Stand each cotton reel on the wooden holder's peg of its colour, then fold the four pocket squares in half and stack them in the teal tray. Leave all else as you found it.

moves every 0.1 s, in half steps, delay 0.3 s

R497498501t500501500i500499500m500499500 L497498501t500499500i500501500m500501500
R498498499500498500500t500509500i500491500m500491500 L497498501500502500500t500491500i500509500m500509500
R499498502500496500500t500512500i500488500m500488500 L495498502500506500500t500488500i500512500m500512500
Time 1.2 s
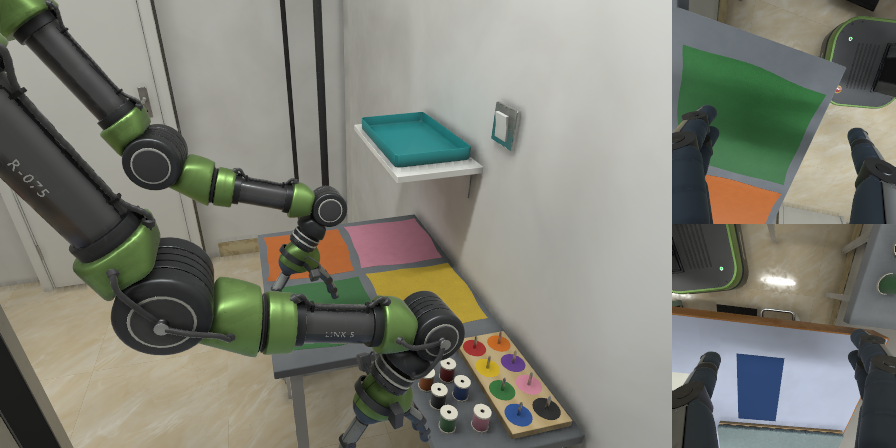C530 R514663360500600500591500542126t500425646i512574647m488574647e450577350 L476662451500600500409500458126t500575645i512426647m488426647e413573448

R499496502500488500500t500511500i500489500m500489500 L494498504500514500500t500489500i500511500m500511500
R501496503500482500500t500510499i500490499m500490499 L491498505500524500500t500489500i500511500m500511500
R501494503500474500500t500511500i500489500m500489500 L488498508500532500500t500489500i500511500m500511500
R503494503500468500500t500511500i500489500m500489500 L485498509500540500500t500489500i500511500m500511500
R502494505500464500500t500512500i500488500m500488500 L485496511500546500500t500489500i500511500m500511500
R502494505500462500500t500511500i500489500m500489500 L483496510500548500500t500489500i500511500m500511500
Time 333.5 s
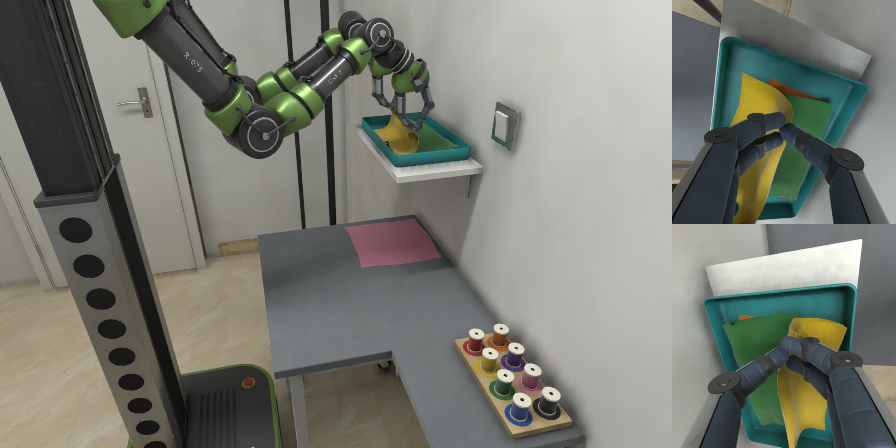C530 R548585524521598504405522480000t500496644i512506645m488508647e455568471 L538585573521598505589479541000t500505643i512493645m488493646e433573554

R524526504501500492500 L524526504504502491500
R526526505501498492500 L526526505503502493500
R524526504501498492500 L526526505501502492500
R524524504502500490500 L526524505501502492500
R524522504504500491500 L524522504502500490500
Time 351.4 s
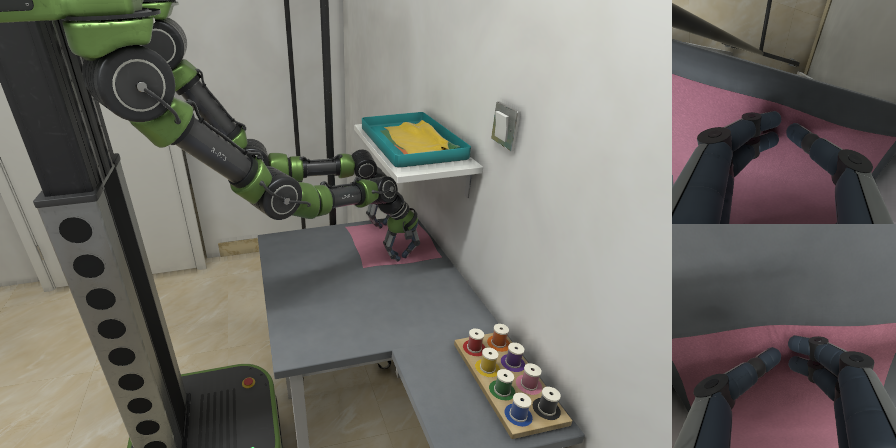C530 R543689534500600500402500479007t500488643i512513644m488511645e461608479 L533689584500600500592500538006t500511644i512489645m488488645e433619558

Rt500503499 Lt500504502i500496502
Rt500492503i500503502m500505502 Lm500497501
Lt500504502i500496502
Ri500504503 Lt500505502i500496502
Rt500496502m500504502
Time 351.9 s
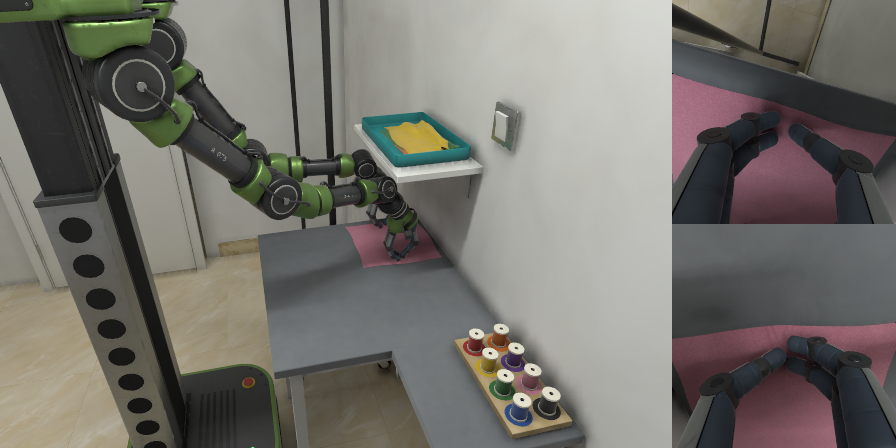C530 R543689534500600500402500480000t500493642i512512645m488508645e461608479 L533689584500600500592500538009t500513645i512488646m488487646e433619558

Rt500496501i500504502m500504501 Lm500498501
Rt500496501i500504502m500504501 Lt500505501i500495501
R497496497 L498496499
R497490497t500496501i500506502m500505501 L498490499t500506501i500494501m500498501
R497484497t500496501 L498484499t500506501i500494501
R498480499t500493501i500509502m500505500 L499480497t500508501i500495501m500496500
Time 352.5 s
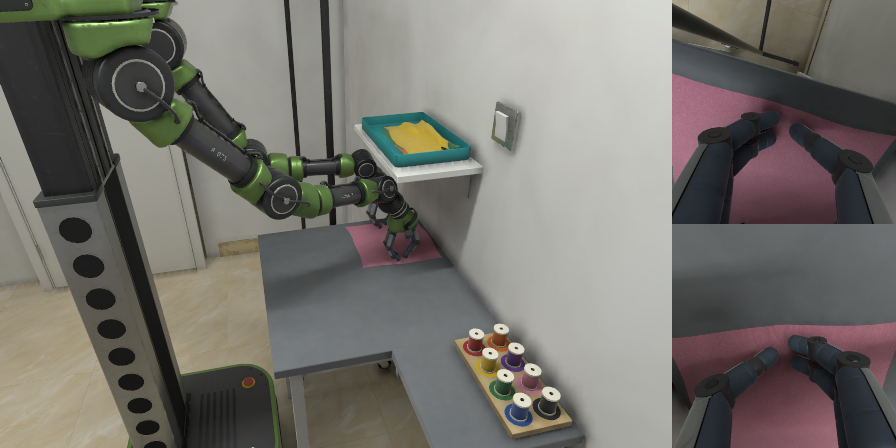C530 R543689534500600500402500480010t500486645i512513646m488513646e461608479 L533688584500600500592500538011t500514645i512487647m488486647e433619558

R498482499t500492500i500508500m500507500 L499480497t500507499i500494499m500493499
R498486499t500498500i500502499m500502500 Lt500501499i500499499m500496499
Rt500492499i500507498m500509499 Lt500506499i500492499m500490499
R501496498t500492500i500508499m500509500 L501496498t500507500i500492500m500490500
Li500492500m500492500
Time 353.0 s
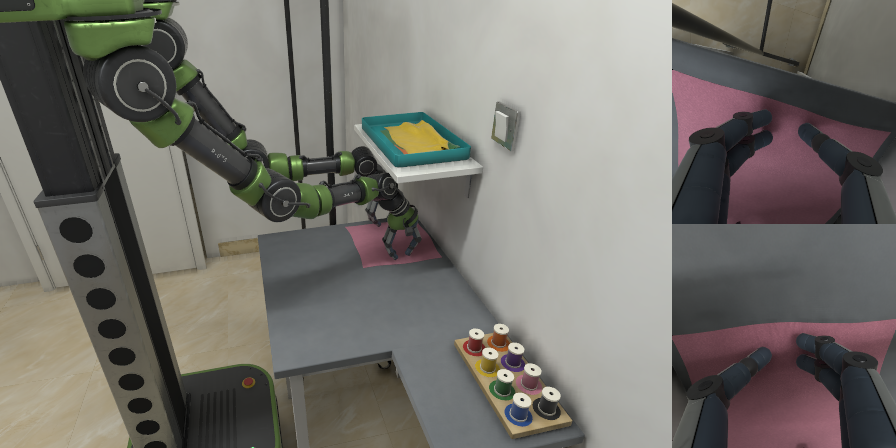C530 R543686534500600500402500479027t500477646i512522648m488521647e460609478 L533686584500600500592500538027t500524646i512479647m488480647e432619558

Rt500496500
hold
L498498499
hold
hold
hold
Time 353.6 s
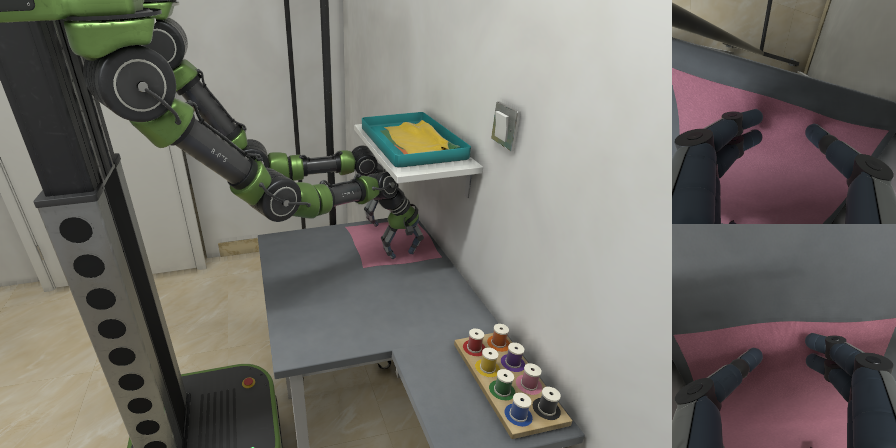C530 R543686534500600500402500479043t500469646i512530647m488530647e460609478 L533686584500600500592500538043t500531646i512470647m488471647e433619558

R498506499 L498504499
R496512498 L498510499
R496514498 L498514499
R499514497 L498514499
R499510497 L499512497
R499508497 L499508497
hold
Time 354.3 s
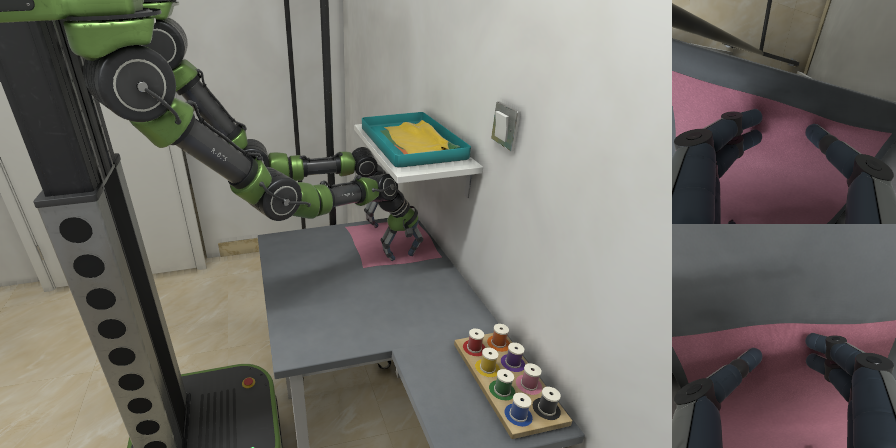C530 R543687534500600500402500479044t500469646i512530647m488530647e460608479 L533687584500600500592500538044t500531646i512470647m488470647e433619558

hold
hold
Rt500501500m500499500 Lt500499500i500501500
Rt500504499i500497499m500497499 Lt500495499i500503500m500503500
Rt500507498i500494499m500494499 Lt500492498i500506499m500506499
Rt500510498i500492499m500492499 Lt500490498i500507499m500507499
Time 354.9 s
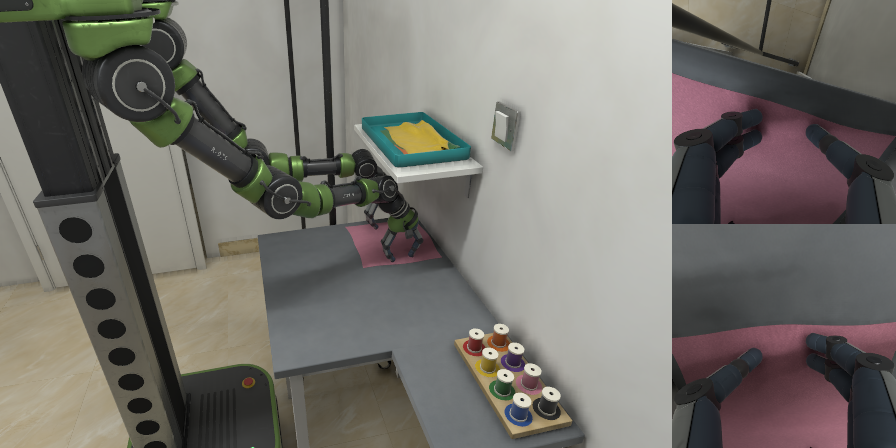C530 R543688534500600500402500479044t500469646i512530647m488530647e461608479 L533688584500600500592500538043t500531646i512470647m488470647e433619558

Li500507499
Rt500496501i500500501m500501500 Lt500505501i500500501m500497500
Rt500495502i500499501m500501501 Lt500505502i500501501m500498501
hold
Rt500500501i500499500 L498502499t500499500i500501500
Rt500505499i500496499m500496499 Lt500494499i500505499m500505499
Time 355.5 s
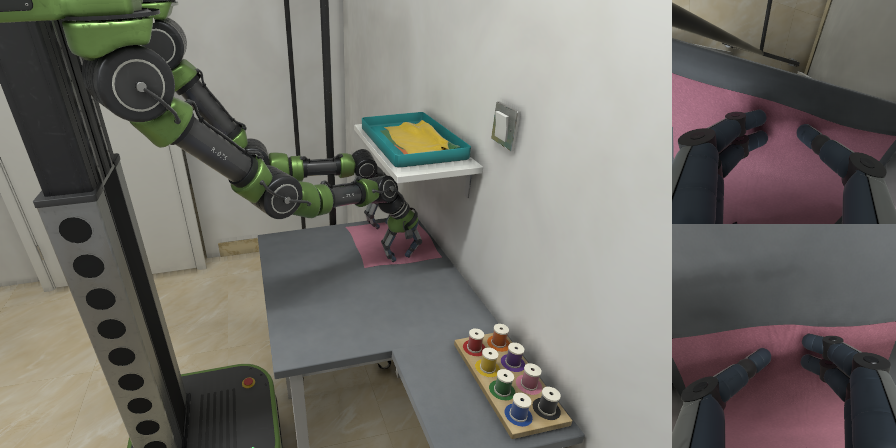C530 R543689534499600500402500480031t500478644i512527646m488524646e461608479 L533689584500600500592500538030t500522644i512474646m488476646e433619558

Rt500510497i500492498m500492498 Lt500490497i500508498m500508498
Rt500511497i500491498m500492498 Lt500490497i500509498m500508498
Rt500507498i500493499 Lt500494498
Rt500505499i500493499m500495499 Lt500496500i500507499m500504500
Rt500493503i500500502m500504502 Lt500507503i500499502m500496502
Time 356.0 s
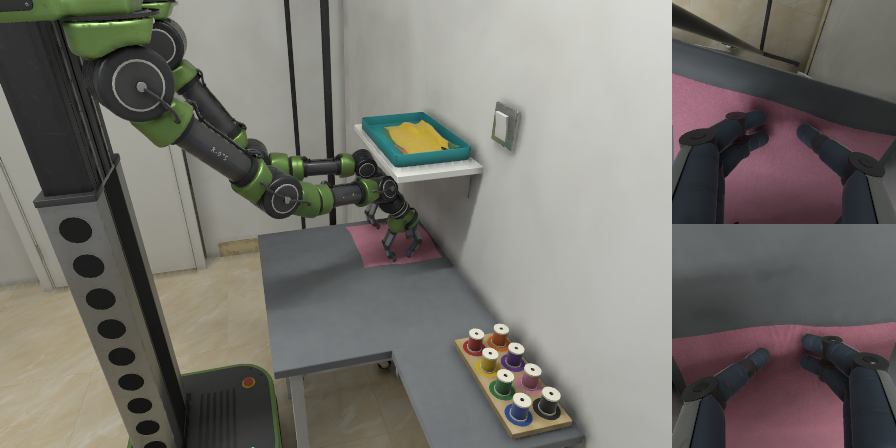C530 R543689534500600500402500480026t500480644i512525646m488521646e461608479 L533689584500600500592500538025t500519644i512476646m488479645e433619558

hold
Ri500503502
Lt500504501
Ri500503501m500502500 Lt500503501i500497501
Rt500497500m500502500 Lt500503501m500498500
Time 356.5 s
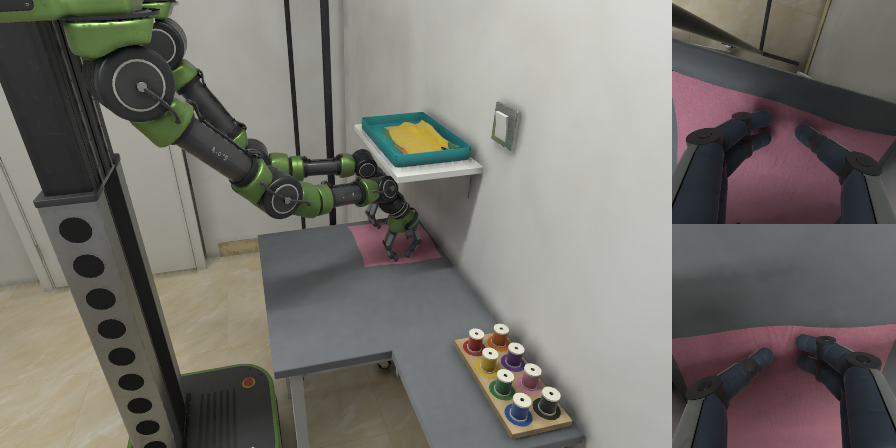C530 R543688534500600500402500480024t500480645i512520646m488520646e461608479 L533689584500600500592500538024t500521645i512480646m488480646e433619558

R498498499t500496500i500504501m500502500 L498498499t500503501
Rt500496501 Li500496501
Lt500503501
Rt500501500i500504501m500499500 Lm500501500
Rm500499500 Lt500503500m500501500
hold
R499500497 L499500497499500502500
